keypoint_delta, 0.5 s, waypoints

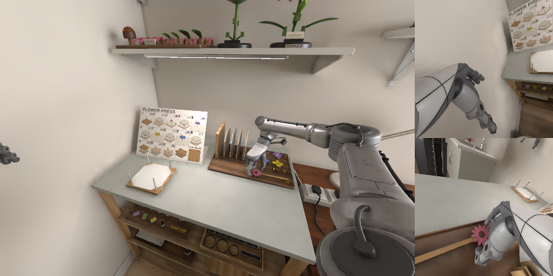R 251 537 565, 10 98 -20, -89 0 -45, 39, tips 13 13 128, 16 89 130, 7 47 80, -11 44 72. L -513 254 263, 0 100 0, 45 0 -89, 104, tips 9 10 133, 25 -112 135, 6 -113 135, -11 -113 131. Base. Head -27 30. Camera 559, 0 51 86, 100 0 0

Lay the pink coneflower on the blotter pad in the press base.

R500500500492500496508501505t501505494i501491494m500500500r500500500 L500500500 B500500500
